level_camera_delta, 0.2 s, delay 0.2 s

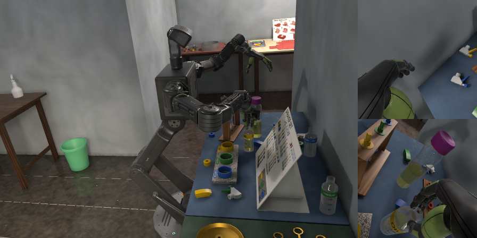R 280 697 1375, 0 100 0, 60 0 80, 19, tips 15 29 124, 24 64 125, 6 63 125, -10 40 64, -21 40 58. L 423 525 1736, 10 99 -4, -91 11 40, 96, tips 15 21 118, 21 -115 119, 4 -115 120, -13 -116 116, -29 -113 96. Base. Camera 1642, -5 41 91, 99 11 0

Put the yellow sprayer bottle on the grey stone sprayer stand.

R500498501500500500484t503526491i497486496m499487495r500500495l500500497 L500500500t500500500i500500500m500500499l500500500 B500500500
